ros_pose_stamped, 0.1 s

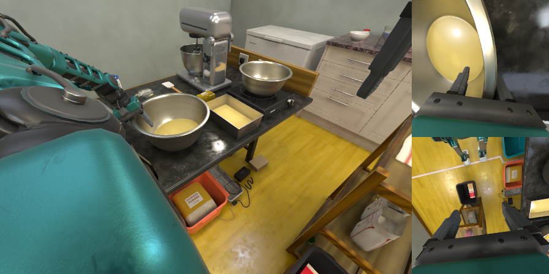R 345 40 460, 0 0 -100, 0 100 0, 94. L 229 653 94, 34 -18 -92, -86 34 -38, 49. Camera 91 66 545, 45 58 -68, 79 -62 0
right_pose: {position: {x: 0.3448, y: 0.0399, z: 0.4597}, orientation: {x: 0.000, y: -1.000, z: 0.000, w: 0.000}}
right_gripper: {position: 0.0940}
left_pose: {position: {x: 0.2288, y: 0.6532, z: 0.0943}, orientation: {x: -0.550, y: 0.812, z: -0.173, w: 0.092}}
left_gripper: {position: 0.0487}

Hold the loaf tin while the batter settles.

right_pose: {position: {x: 0.3446, y: 0.0396, z: 0.4601}, orientation: {x: 0.000, y: -1.000, z: 0.000, w: 0.000}}
left_pose: {position: {x: 0.2277, y: 0.6527, z: 0.0941}, orientation: {x: -0.549, y: 0.812, z: -0.174, w: 0.091}}
left_gripper: {position: 0.0560}
